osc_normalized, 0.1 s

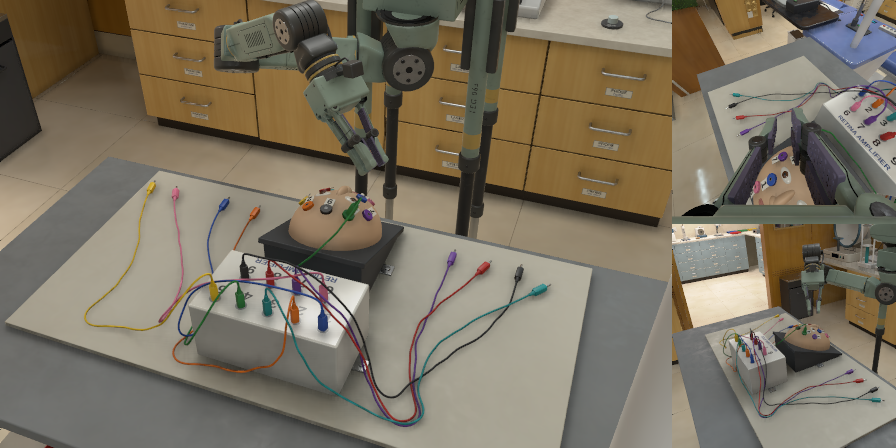R 708 90 247, 39 65 -66, 86 -51 0, 18. Base. Camera 1649 409 896, -73 -30 -62, -37 93 -2

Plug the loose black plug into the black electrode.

[-0.018, 0.141, -0.053, -0.019, 0.171, -0.112, 0.70, 0.000, 0.000, 0.000]
